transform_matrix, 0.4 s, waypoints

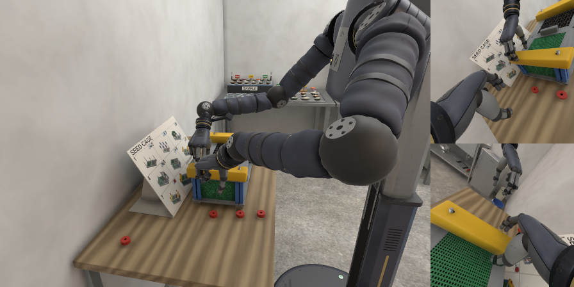R 541 -5 173, -5 17 -98, 2 99 17, 68, tips 15 5 125, 24 88 126, 7 88 125, -10 40 60, -21 38 55. L 466 187 209, 13 -10 -99, -81 57 -16, 52, tips 15 -14 125, 23 -81 126, 6 -80 125, -10 -41 66, -21 -39 59. Base. Camera 293 863 647, 21 -89 -40, -98 -21 -3
right matrix: -0.998 0.020 -0.055 0.541 0.010 0.986 0.166 -0.005 0.057 0.165 -0.985 0.173; gripper: 0.068; thumb: 0.015 0.005 0.125; index: 0.024 0.088 0.126; middle: 0.007 0.088 0.125; ring: -0.010 0.040 0.060; little: -0.021 0.038 0.055
left matrix: -0.577 -0.806 0.130 0.466 -0.817 0.568 -0.102 0.187 0.008 -0.165 -0.986 0.209; gripper: 0.052; thumb: 0.015 -0.014 0.125; index: 0.023 -0.081 0.126; middle: 0.006 -0.080 0.125; ring: -0.010 -0.041 0.066; little: -0.021 -0.039 0.059
base: 0.000 0.000 0.000

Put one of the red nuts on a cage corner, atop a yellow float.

right matrix: -0.941 0.338 0.024 0.494 0.336 0.920 0.205 -0.126 0.047 0.200 -0.979 0.223; gripper: 0.075; thumb: 0.015 0.002 0.125; index: 0.024 0.092 0.126; middle: 0.007 0.092 0.125; ring: -0.009 0.041 0.066; little: -0.021 0.039 0.059
left matrix: -0.327 -0.945 0.032 0.416 -0.945 0.326 -0.010 0.099 -0.001 -0.033 -0.999 0.098; gripper: 0.050; thumb: 0.015 -0.014 0.124; index: 0.023 -0.080 0.126; middle: 0.006 -0.079 0.125; ring: -0.010 -0.041 0.067; little: -0.021 -0.039 0.060
